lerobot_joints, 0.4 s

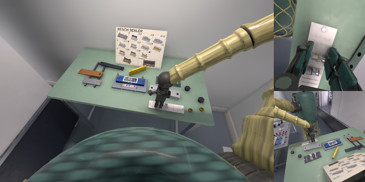R joints 121 38 33 135 -98 -48 14, 495 -174 36, 0 0 -100, 96 -28 0, 37. Torso joints 715. Base. Head -3 54. Camera 124 -5 694, 59 -3 -81, -5 -100 0
{"j1.pos": 120.8, "j2.pos": 38.0, "j3.pos": 33.5, "j4.pos": 135.3, "j5.pos": -97.7, "j6.pos": -48.1, "j7.pos": 14.0, "grip.pos": 33, "t1.pos": 714.9, "forward.pos": 0.0, "left.pos": 0.0, "turn_left.pos": 0.0, "pan.pos": -3.1, "tilt.pos": 53.9}

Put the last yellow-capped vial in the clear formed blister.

{"j1.pos": 125.0, "j2.pos": 38.5, "j3.pos": 36.2, "j4.pos": 135.1, "j5.pos": -90.0, "j6.pos": -50.5, "j7.pos": 20.7, "grip.pos": 28, "t1.pos": 717.2, "forward.pos": 0.0, "left.pos": 0.0, "turn_left.pos": 0.0, "pan.pos": -3.1, "tilt.pos": 53.9}
